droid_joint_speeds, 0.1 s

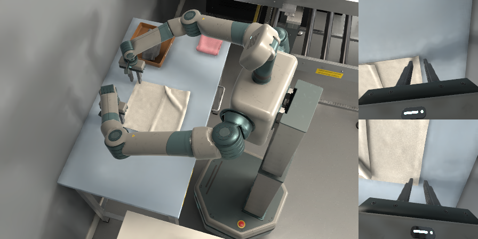R joints 72 14 -93 57 79 -74 126, 729 -108 884, 0 0 -100, 99 16 0, 37. L joints 73 23 -98 72 79 -72 -29, 688 145 883, 0 0 -100, 99 16 0, 37. Torso joints 860. Base. Camera -71 810 2609, 24 -41 -88, -89 -45 -4

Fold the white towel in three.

[-0.08, -0.05, 0.01, -0.14, -0.03, 0.07, -0.08, 0.71, -0.08, -0.04, 0.00, -0.09, -0.04, 0.06, -0.03, 0.71, 0.000, 0.000, 0.000, 0.00]
